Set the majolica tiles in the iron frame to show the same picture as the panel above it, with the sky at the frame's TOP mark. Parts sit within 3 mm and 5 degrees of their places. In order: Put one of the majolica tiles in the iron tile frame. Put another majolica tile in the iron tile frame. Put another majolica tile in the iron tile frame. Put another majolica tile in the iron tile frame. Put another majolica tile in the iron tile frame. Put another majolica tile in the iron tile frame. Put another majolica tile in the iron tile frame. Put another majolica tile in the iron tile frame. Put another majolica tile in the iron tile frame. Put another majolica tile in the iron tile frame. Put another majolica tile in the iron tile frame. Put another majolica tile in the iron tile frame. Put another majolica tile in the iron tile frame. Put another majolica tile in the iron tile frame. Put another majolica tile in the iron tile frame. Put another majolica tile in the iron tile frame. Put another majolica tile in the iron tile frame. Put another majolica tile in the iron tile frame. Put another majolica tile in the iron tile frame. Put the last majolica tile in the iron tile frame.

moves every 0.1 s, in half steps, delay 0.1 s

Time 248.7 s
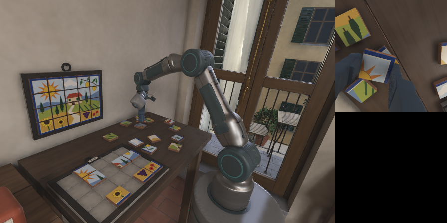C520 R468605482502600492514491401055e532507426

R446496382498558500500
R446494382498560502500
R449496384498560502500
R449496386498558502500
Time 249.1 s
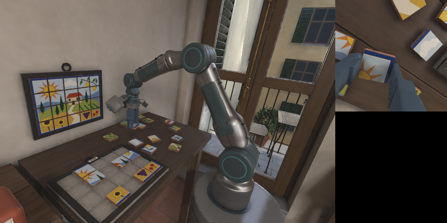C520 R458604458498600490472490404055e531503415

R449496388498558502500
R452496389498558502500
R452494391498560502500
R452496391498560502500
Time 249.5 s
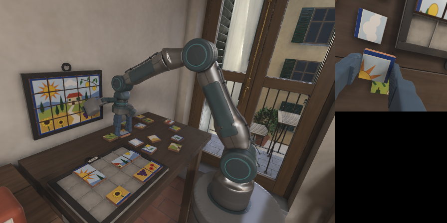C520 R447604435493599492436489424055e530500405

R455496393500560502500
R457496394500558500500
R457496394498558502500
R459498396498558502500
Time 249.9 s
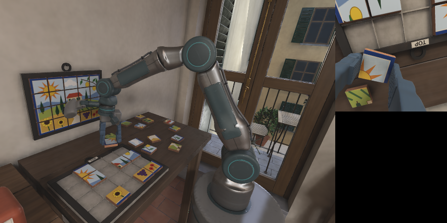C520 R438604413490599496410489457055e528499395

R461496396500560502500
R462494397500560502500
R464496397500560502500
R469498404498558502500
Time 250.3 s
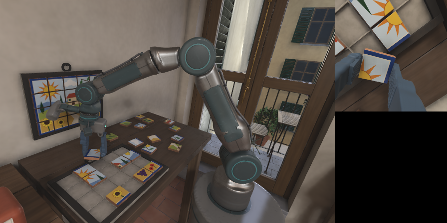C520 R429604391488599500401488498055e523501386

R473500414500558502500
R480500431500554500500
R485502446500546500500
R493504467498532500500
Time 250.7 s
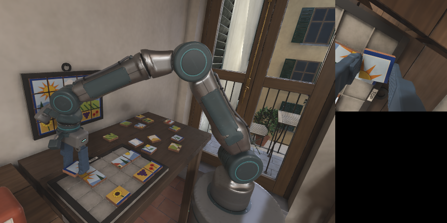C520 R423604373488599506408487537055e518505378

R498504480498520502500
R500502492500510500500
R501500496500504500500
hold
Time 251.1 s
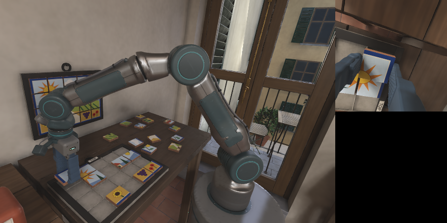C520 R421605368489599507416487552055e516507375

hold
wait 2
R502496502
R503496504
R505496505
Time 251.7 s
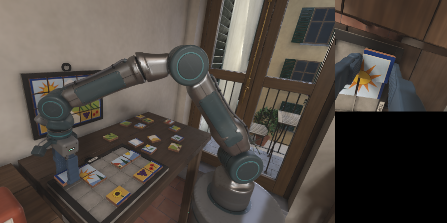C520 R421606368489599507416487552055e516507375

hold
hold
hold
R502508502
R502518502502500500500
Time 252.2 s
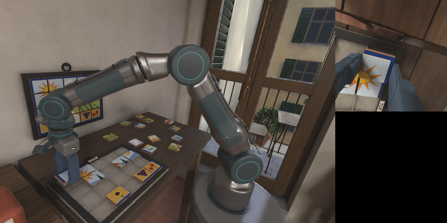C520 R421606368489599507416487553055e516507375

R502520502
R502514502
R502508502
R502504502
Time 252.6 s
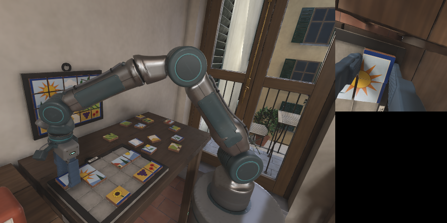C520 R421610369489599508416487552055e515508375

hold
hold
R502500502500500500510
R502500502500500500506
hold
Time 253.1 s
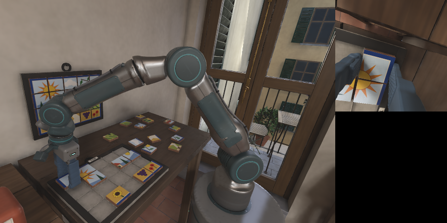C520 R421610369489599508416487552055e514508375

hold
R504496499
hold
R502484500
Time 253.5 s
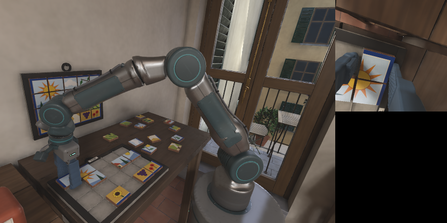C520 R421611369490599508416487553061e514508375

R502462502
R501452504500496500500
R502460510500492500500
R503478524500480500500
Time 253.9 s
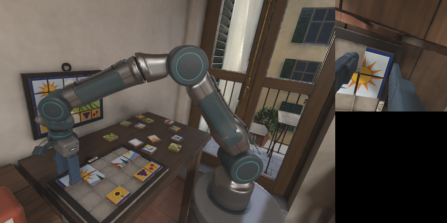C520 R421605369489599508415487552061e516507375

R505486544500468500500
R509490567500458498500
R513494589500452498500
R516498605500448498500
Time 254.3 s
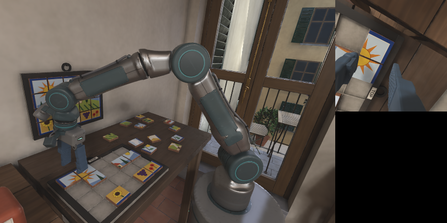C520 R422602377489599506407488533061e518505379

R520500610502446498500
R520500610502448498500
R520500610502448498500
R522500610502448500500
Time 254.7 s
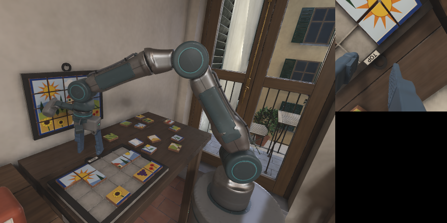C520 R425603399489599502401489497061e520504389

R524500610502448500500
R526500611504448499500
R524500613504446499500
R526500613502446500500
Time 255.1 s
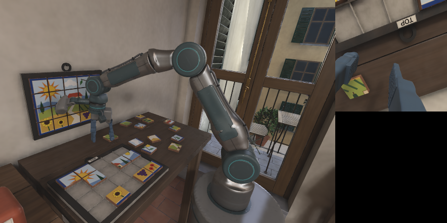C520 R429603421490599500408491461061e521504398

R526500613502448500500
R528502613504448499500
R528500613504448499500
R529502615504450499500
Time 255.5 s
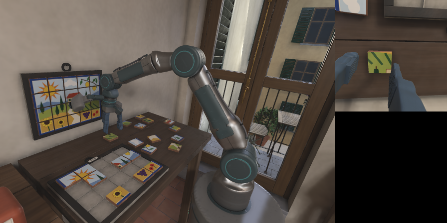C520 R434604445491600497429492430061e521507409

R529500617504452499500
R528502613504460499500
R525504605502472500500
R518506592502486500500
